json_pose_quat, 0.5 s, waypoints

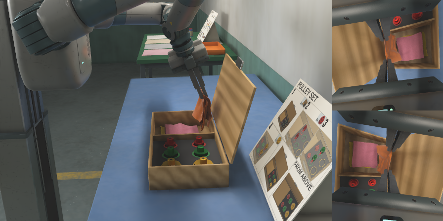R 512 53 989, 35 14 -93, 94 1 35, 4. L 513 145 989, 35 -14 -93, -94 -1 -35, 4. Base. Camera 386 -1210 1379, 0 94 -33, 100 -1 -4
{"right": {"position": [0.512, 0.053, 0.989], "rotation": [0.077, 0.682, 0.706, 0.175], "gripper": 0.004}, "left": {"position": [0.513, 0.145, 0.989], "rotation": [0.076, -0.689, 0.699, -0.174], "gripper": 0.004}, "base": [0.000, 0.000, 0.000]}

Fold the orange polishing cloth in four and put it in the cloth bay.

{"right": {"position": [0.521, 0.053, 0.957], "rotation": [0.099, 0.677, 0.703, 0.197], "gripper": 0.006}, "left": {"position": [0.521, 0.145, 0.957], "rotation": [0.099, -0.684, 0.697, -0.193], "gripper": 0.006}}
